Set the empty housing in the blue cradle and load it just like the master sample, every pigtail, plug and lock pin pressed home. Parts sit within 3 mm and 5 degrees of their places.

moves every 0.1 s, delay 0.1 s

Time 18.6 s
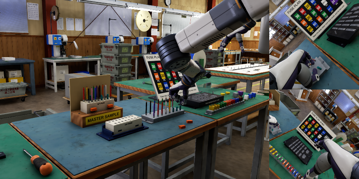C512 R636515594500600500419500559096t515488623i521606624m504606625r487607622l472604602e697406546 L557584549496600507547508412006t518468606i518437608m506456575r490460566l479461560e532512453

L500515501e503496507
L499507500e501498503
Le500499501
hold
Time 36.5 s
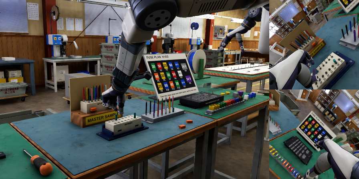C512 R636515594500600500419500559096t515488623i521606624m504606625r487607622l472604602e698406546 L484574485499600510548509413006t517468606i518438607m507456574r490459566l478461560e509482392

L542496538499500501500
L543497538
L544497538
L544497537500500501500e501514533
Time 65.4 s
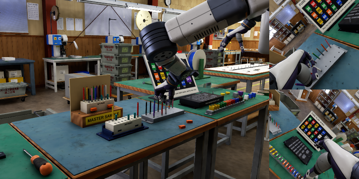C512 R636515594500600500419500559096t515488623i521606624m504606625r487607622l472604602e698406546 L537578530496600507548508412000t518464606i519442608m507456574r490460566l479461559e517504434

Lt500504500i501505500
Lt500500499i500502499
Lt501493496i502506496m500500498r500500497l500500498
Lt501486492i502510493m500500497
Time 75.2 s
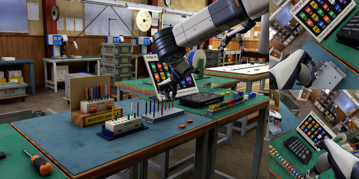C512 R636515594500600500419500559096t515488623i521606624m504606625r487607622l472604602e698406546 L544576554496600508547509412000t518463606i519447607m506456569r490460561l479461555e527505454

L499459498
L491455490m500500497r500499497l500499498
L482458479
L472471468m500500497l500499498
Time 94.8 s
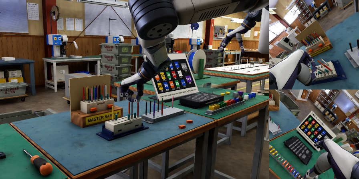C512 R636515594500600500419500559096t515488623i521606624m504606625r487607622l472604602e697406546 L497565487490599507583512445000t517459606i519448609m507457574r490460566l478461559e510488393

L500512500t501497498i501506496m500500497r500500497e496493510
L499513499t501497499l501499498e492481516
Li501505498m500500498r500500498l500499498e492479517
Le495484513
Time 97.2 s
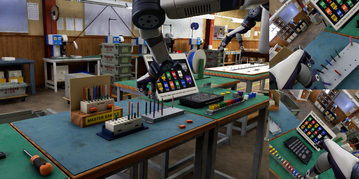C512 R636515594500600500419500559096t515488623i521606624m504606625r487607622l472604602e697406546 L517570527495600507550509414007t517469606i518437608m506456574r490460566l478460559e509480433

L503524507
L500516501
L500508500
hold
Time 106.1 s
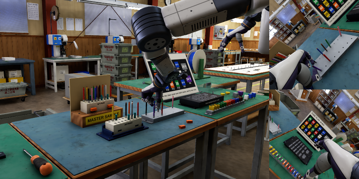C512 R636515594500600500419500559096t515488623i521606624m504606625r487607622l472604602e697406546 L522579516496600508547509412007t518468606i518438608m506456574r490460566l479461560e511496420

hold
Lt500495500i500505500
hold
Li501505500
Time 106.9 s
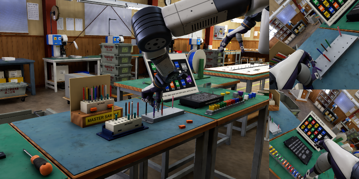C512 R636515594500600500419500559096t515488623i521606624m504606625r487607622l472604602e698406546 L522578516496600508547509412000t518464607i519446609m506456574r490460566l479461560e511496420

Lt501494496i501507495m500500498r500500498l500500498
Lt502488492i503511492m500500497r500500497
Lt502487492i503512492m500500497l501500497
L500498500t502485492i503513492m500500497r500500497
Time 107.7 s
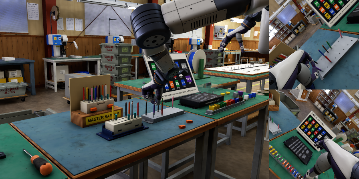C512 R636515594500600500419500559096t515488623i521606624m504606625r487607622l472604602e698406546 L522574516496600508547509412000t518463606i519447608m506456568r490460561l479460555e510493419

L484456487
L472460477m500500497r500499498l500499498
L462468469
L458473465
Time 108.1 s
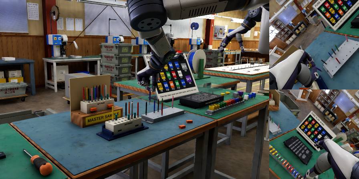C512 R636515594500600500419500559096t515488623i521606624m504606625r487607622l472604602e698406546 L512556508496600508547509412000t518463606i519447608m507456564r491459558l479460552e506479408

L456477464m500499498r499499499l500499499e501472460
L457478465e503471464
L457481465
L459487467r500499499l500499499
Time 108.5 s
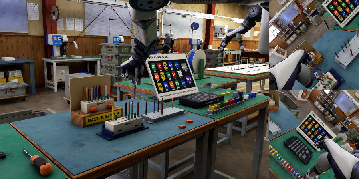C512 R636515594500600500419500559096t515488623i521606624m504606625r487607622l472604602e698406546 L497548496496600508547509412000t518463606i519447608m507455562r490459557l478459551e507471396

L471508476t501490494i502510494
L484527488t500494497i501506497r500499499
L495533496t500493496r500499499
L498524500i501507496
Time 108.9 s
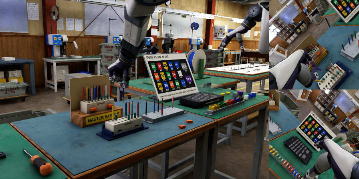C512 R636515594500600500419500559096t515488623i521606624m504606625r487607622l472604602e698406546 L487552488496600508547509412000t518463606i519447608m507455562r490458556l478458551e508469389

L501512501
Lt501494497i501506497
L501500500
L500500500
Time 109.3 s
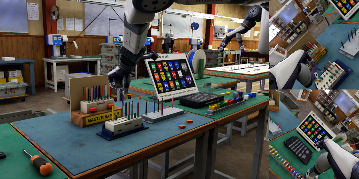C512 R636515594500600500419500559096t515488623i521606624m504606625r487607622l472604602e698406546 L487557488496600508547509412000t517463606i519447608m507455562r490457556l478458551e508472390

hold
hold
L499511500
L499521500
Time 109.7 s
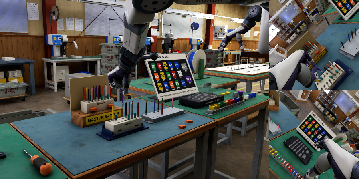C512 R635515594500600500419500559096t515488623i521606624m504606625r487607622l472604602e698406546 L487557488496600508547509412000t517463606i519447608m507455562r490457556l478458551e508473390

L499526499
L499522500
L499517500
L500512500
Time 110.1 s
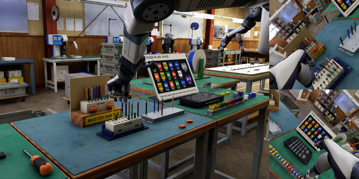C512 R635515594500600500419500559096t515488623i521606624m504606625r487607622l472604602e698406546 L487566488496600508547508412000t517463606i519447608m507455562r490457556l478458551e508478392

L500506499
L501504499i501507496
Lt502492496i502508496
Lt502490495i502509495
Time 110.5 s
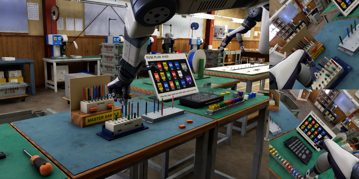C512 R636515594500600500419500559096t515488623i521606624m504606625r487607622l472604602e698406546 L487568488496600508547509412000t517463605i519447607m507455562r490457556l478458551e509480392

Lt502489494i502511494
L500502499t502487493i501513492
L500499498t502486492i501514491
hold
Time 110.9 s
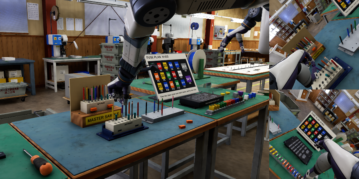C512 R636515594500600500419500559096t515488623i521606624m504606625r487607622l472604602e698406546 L487568488496600508547509412000t517463605i519447608m507455562r490457556l478458551e508479392

L500502499
L501504500t502490494i502510494
Lt502492496i502508495
Lt502490495i502509494
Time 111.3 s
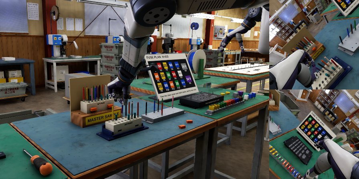C512 R636515594500600500419500559096t515488623i521606624m504606625r487607622l472604602e698406546 L487568488496600508547509412000t518463605i520447608m507455562r490457556l478458551e509480392

Lt501489494i501511493
Lt502487493i501512492
L499502499t503486492i503514491
L499496499
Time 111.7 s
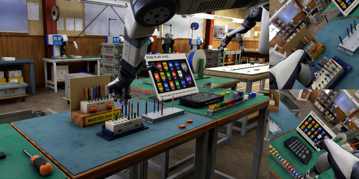C512 R636515594500600500419500559096t515488623i521606624m504606625r487607622l472604602e698406546 L487568488496600508547509412000t518463605i519447608m507455562r490457556l478458551e509480392

L499488500t502486492
L500479501t502488493i503512493
L500475500t501492496i502508496
L500478500t501494497i501506497e499484498
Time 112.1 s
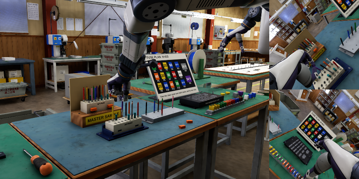C512 R635515594500600500419500559096t515488623i521606624m504606625r487607622l472604602e698406545 L487561488496600508547509412000t518463606i519447608m507455562r490457556l478458551e508476390

L500484500e499486499
hold
hold
L499500500
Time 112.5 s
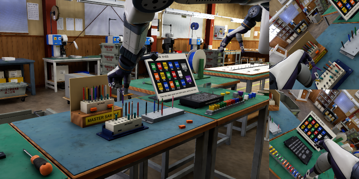C512 R636515594500600500419500559096t515488623i521606624m504606625r487607622l472604602e698406546 L487557488496600508547509412000t518463606i519447608m507455562r490457556l478458551e508472390

hold
hold
L500511499500500501500
L500522499501500501500
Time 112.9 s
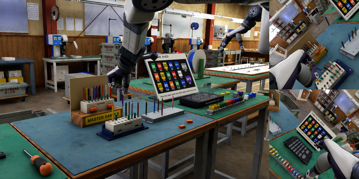C512 R636515594500600500419500559096t515488623i521606624m504606625r487607622l472604602e698406546 L487558488496600508547509412000t518463606i519447608m507455562r490457556l478458551e508473390

L500526500501500501500
L500521501
L500516500
L501512499
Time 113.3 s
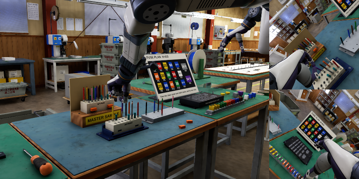C512 R635515594500600500419500559096t515488623i521606624m504606625r487607622l472604602e698406546 L487567488495600508547510412000t518463606i519447608m507455562r490457556l478458551e509479391

hold
L500503500
hold
hold
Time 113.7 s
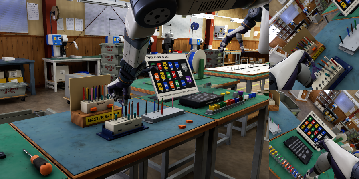C512 R636515594500600500419500559096t515488623i521606624m504606625r487607622l472604602e698406546 L487568488495599509547510412000t518463606i519447608m507455562r490457556l478458551e509480392

L500501500t501492496i502507496
L500503500t501488493i502511492m500500501r500500501l500500501
L500506500t502484491i503515490
L500509500t502482489i502517488
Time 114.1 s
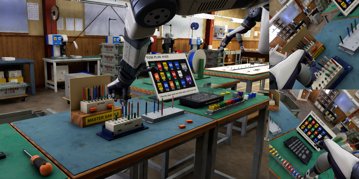C512 R636515594500600500419500559096t515488623i521606624m504606625r487607622l472604602e698406546 L487569488495599509547510412000t518463605i520447608m507455563r490457556l478458551e509481392

L500511499t503480487i503518486r500499499
L500511499
L500512499l501500499
L499513498t503481488
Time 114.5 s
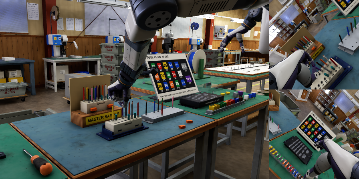C512 R636515594500600500419500559096t515488623i521606624m504606625r487607622l472604602e698406546 L487571488495599509547510412000t517462605i519447608m507455563r490457556l478458551e509482392

L499510499
L499506498
L499501499
L499499499t502490495i502510494
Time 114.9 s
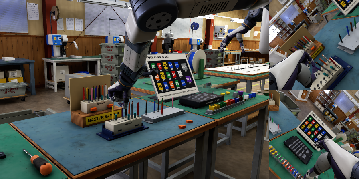C512 R636515594500600500419500559096t515488623i521606624m504606625r487607622l472604602e698406546 L487571488495599509547511412000t517462605i519447608m507455563r490457555l478458551e509483392

Lt500500499i500501500
L499499500t500502500i500498500
Lt500504500i499496500
Lt500506500i499491499m500501503r500501502l500501501
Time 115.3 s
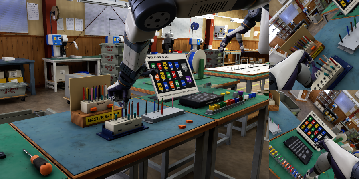C512 R636515594500600500419500559096t515488623i521606624m504606625r487607622l472604602e698406546 L487571488495599508547510412000t517465605i519445608m507455563r490457555l478458551e509482392

Lt500506501i499492500m500501506r500504504l501502505
Lt500501501i499495500m500500506r500501505l500501504
Lm500500506r500501503l501502504
Lm500500505r500500506l500501504
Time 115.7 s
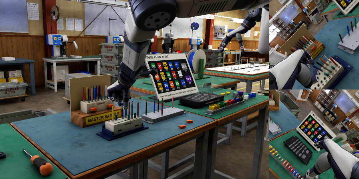C512 R635515594500600500419500559096t515488623i521606624m504606625r487607622l472604602e698406546 L487571488495599509547510412008t517469606i518437608m507456569r490459560l478460555e509482392

Lm500501504l500501504
Lm500500502
Lm500500501r500500502l500500502
hold
L500498500
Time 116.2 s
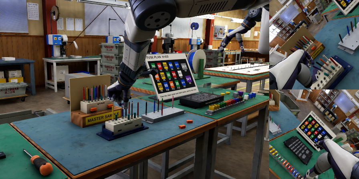C512 R636515594500600500419500559096t515488623i521606624m504606625r487607622l472604602e698406546 L487571488495599509547510412006t517468606i518437608m507457574r490460566l478461560e509482392

L501488501
L504478505500499500500
L515480519500495500500
L528491534500491500500
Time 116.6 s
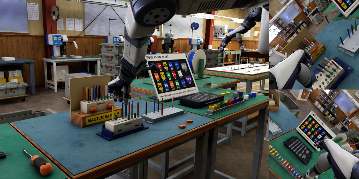C512 R636515594500600500419500559096t515488623i521606624m504606625r487607622l472604602e698406546 L489565490494599509549510414006t517468606i518437608m507457574r490460566l478461560e509480392

L537502545499488500500e497520539
L539505548499487500500
L540505550500486500500
L541506549500486500500
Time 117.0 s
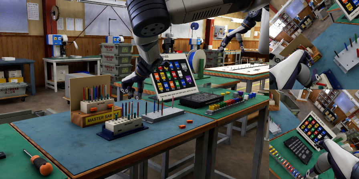C512 R636515594500600500419500559096t515488623i521606624m504606625r487607622l472604602e697406545 L501566506494600507561509422006t517468606i518437608m507457574r490460566l478461560e508486404

L541506549500487500500
L540506548500487500500
L541506549500487500500
L539507547500487500500
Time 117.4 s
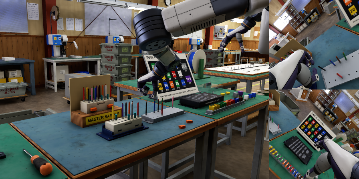C512 R636515594500600500419500559096t515488623i521606624m504606625r487607622l472604602e697406545 L519568527493600506576509436006t517468606i518437608m507457574r490460566l478461560e514498433

L532515538500490500500
L522522526500493500500
L510524513500496500500
L503520504
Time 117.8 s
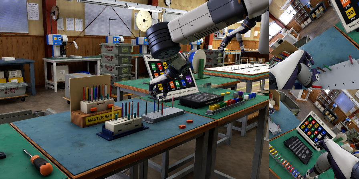C512 R636515594500600500419500559096t515488623i521606624m504606625r487607622l472604602e697406545 L529575539493600505583508445006t517468606i518437608m507457574r490460566l478461560e524504448

L499512500
hold
L501501500
hold
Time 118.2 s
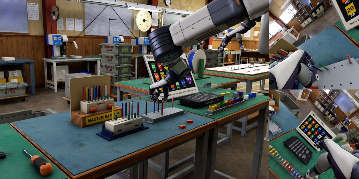C512 R636515594500600500419500559096t515488623i521606624m504606625r487607622l472604602e698406545 L529578539493600505583509445006t517468606i518437608m507457574r490460566l478461560e525506449

hold
hold
L500500500t500496500i500505500
hold
hold
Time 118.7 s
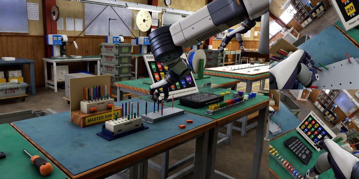C512 R636515594500600500419500559096t515488623i521606624m504606625r487607622l472604602e698406545 L529579539493600505583509445003t517466606i518440608m507457574r490460566l478461560e525506449

Lt500498500i500505500
Li500505500
Lt500499500i501505500
Lt500502500i500501500
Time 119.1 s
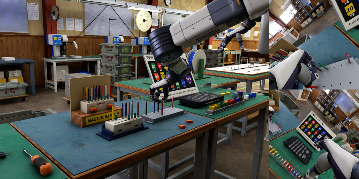C512 R636515594500600500419500559096t515488623i521606624m504606625r487607622l472604602e698406545 L529579539493600505583509445000t517464606i519445608m507457574r490460566l478461560e525506449

Lt501496497i501505497m500500499r500500499l501500499
Lt502489493i502510493m500500497r500500497l501500497
Lt502485491i503513491
L500498500t502487492i502511492m500500497r500500497l501500497
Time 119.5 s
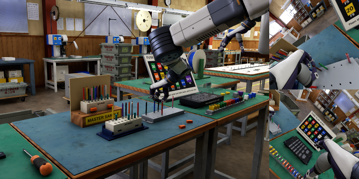C512 R636515594500600500419500559096t515488623i521606624m504606625r487607622l472604602e698406545 L529579539493600505583509445000t518463605i520447607m507457572r490460564l479461558e525506449

L500490500t502485492i502513492m500500497r500500497l501500497
L500479500m500500497
L500465500m500500497r499500497l500500498
L498454497m500500497r499500497l500500498
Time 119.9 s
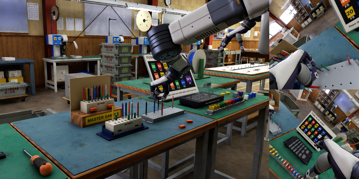C512 R636515594500600500419500559096t515488623i521606624m504606625r487607622l472604602e698406545 L529571539493600505583509445000t518462606i519447608m507456568r490460560l480461554e522502448

L490454485
L481460471m500500497r500499498l500499498
L471474458
L467484452
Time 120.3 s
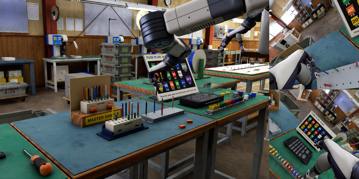C512 R636515594500600500419500559096t515488623i521606624m504606625r487607622l472604602e698406545 L523555530492600505583509445000t518462606i519447608m507456564r490459558l479460552e514493438

L465491448m500499499r500499499l500499499
L465492449
L466492449
L466491449m500499499r500499499l500499499
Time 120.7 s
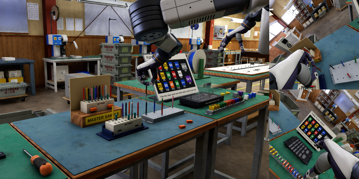C512 R636515594500600500419500559096t515488623i521606624m504606625r487607622l472604602e698406545 L509552509493600505583509445000t518462606i519447608m507456563r490458557l478459551e508488415

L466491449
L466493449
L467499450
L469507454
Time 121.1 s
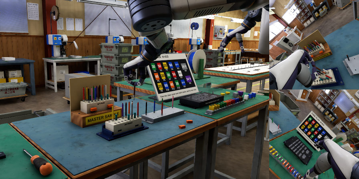C512 R636515594500600500419500559096t515488623i521606624m504606625r487607622l472604602e698406545 L496550489493600505583509445000t518462606i519447608m507455562r490458556l478458551e509482393

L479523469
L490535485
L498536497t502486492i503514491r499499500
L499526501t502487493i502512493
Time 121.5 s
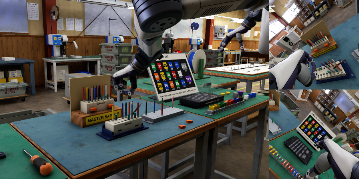C512 R636515594500600500419500559096t515488623i521606624m504606625r487607622l472604602e698406545 L490560481493600505583508445000t518460605i520450606m507455562r490458556l478458551e511485386

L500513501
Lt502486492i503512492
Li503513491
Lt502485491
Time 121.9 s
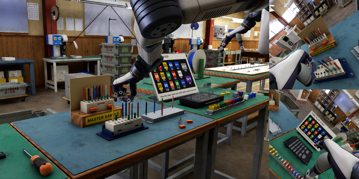C512 R636515594500600500419500559096t515488623i521606624m504606625r487607622l472604602e698406545 L490564481493600505583509445000t518460606i519450607m507455562r490457556l478458550e511487387

Lt502486492i503512492r500500499
Lt501491495i502508495m500499498r500499498l500499499
Lt501496497i501503498m500499497l500499498
Lt500500499i501500500m500500499l500500499
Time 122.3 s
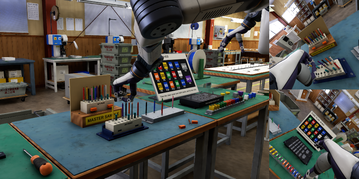C512 R636515594500600500419500559096t515488623i521606624m504606625r487607622l472604602e698406545 L490564481493600505583509445000t517460606i519450607m507454561r490456555l478457549e511487387

L501497500t500501499i500499500m500501501r500500501l500501501
L504489501500499500500t500504500i500494501m500501505r500502502l501502502
L512485504500498500500t500509501i499488501m500501508r500502505l501502504
L528496509500495499500t500511501i498486500m500501508r500503509l501502506
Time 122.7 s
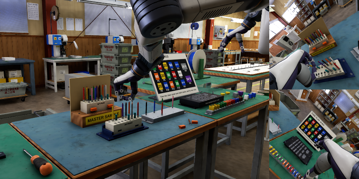C512 R635515594500600500419500559096t515488623i521606624m504606625r487607622l472604602e698406545 L492560481493600505584509446000t517464606i520443608m507455565r490458557l478459551e511486387

L543512514499492499500i498490500m499500506
L553521517499490499500t500504500m499500506
L555522517499489499500i499499500m500501505r500500502l500500502
L556523517500489499500i500501500m500501503r500500502e505529544
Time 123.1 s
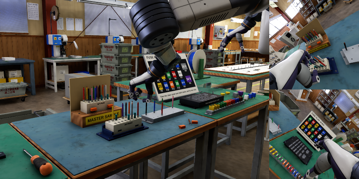C512 R636515594500600500419500559096t515488623i521606624m504606625r487607622l472604602e698406545 L511566487494600503590507457012t517472606i518434608m506456573r490460564l478460556e511495399

L555523517500489499500l500500502e506524550
L556522517499489499500t500499500e509524554
L555522517499489499500i500501500l501500502e514525554
L556523517499490499500e517519559
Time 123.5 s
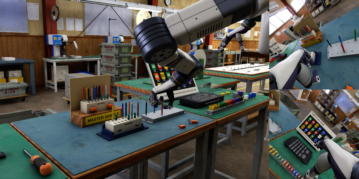C512 R636515594500600500419500559096t515488623i521606624m504606625r487607622l472604602e697406545 L533575494495600502595506471011t517472606i518435608m506457574r490460566l478460558e515505419

L555522517499490499500e520511563
L555522517499490499500e524507566
L552521517499489499500e528505562
L547520515499490499500e530505554
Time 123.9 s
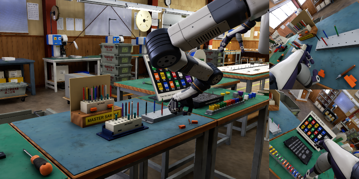C512 R636515594500600500419500559096t515488623i521606624m504606625r487607622l472604602e697406546 L552583500495600501598505482011t517471606i518435608m506457574r490460566l479460559e521509437

L538518512500492499500e528508538
L523518506500496499500
L510516502
L502510500
